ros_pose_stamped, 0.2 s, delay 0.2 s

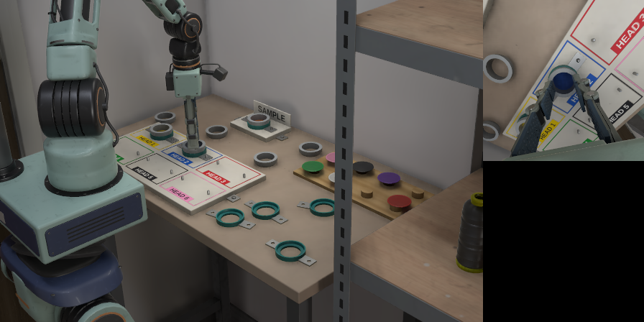R 414 188 58, 1 0 -100, -62 -79 -1, 36. Base. Camera -537 -1224 876, 54 70 -47, 77 -63 -5
pose: {position: {x: 0.4138, y: 0.1877, z: 0.0576}, orientation: {x: -0.946, y: 0.325, z: -0.005, w: 0.002}}
gripper: {position: 0.0362}
base: {forward: 0.0000, left: 0.0000, turn_left: 0.000}

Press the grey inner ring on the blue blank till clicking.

pose: {position: {x: 0.4136, y: 0.1876, z: 0.0340}, orientation: {x: -0.946, y: 0.325, z: -0.004, w: 0.001}}
gripper: {position: 0.0361}
base: {forward: 0.0001, left: 0.0000, turn_left: 0.000}
